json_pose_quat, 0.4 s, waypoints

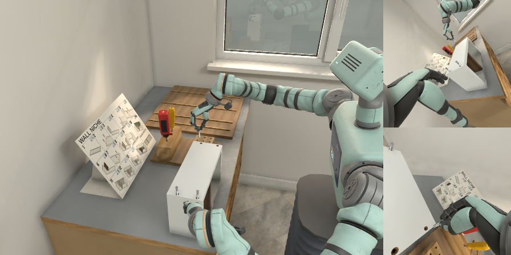R 574 -144 256, 0 0 -100, 94 33 0, 0, tips 13 35 103, 20 47 105, 6 44 104. L 480 315 234, 15 -21 -97, -55 79 -26, 81, tips 12 10 103, 20 -89 104, 5 -90 106. Base. Camera 330 887 912, 22 -82 -52, -97 -25 -2
{"right": {"position": [0.574, -0.144, 0.256], "rotation": [0.000, 0.579, 0.816, 0.002], "gripper": 0.000, "thumb": [0.013, 0.035, 0.103], "index": [0.020, 0.047, 0.105], "middle": [0.006, 0.044, 0.104]}, "left": {"position": [0.480, 0.315, 0.234], "rotation": [0.041, -0.298, 0.946, -0.123], "gripper": 0.081, "thumb": [0.012, 0.010, 0.103], "index": [0.020, -0.089, 0.104], "middle": [0.005, -0.090, 0.106]}, "base": [0.000, 0.000, 0.000]}

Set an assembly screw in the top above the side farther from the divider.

{"right": {"position": [0.572, -0.140, 0.246], "rotation": [0.001, 0.575, 0.818, 0.001], "thumb": [0.014, 0.039, 0.102], "index": [0.019, 0.044, 0.103], "middle": [0.006, 0.044, 0.105]}, "left": {"middle": [0.005, -0.089, 0.105]}, "base": [0.001, 0.000, 0.000]}
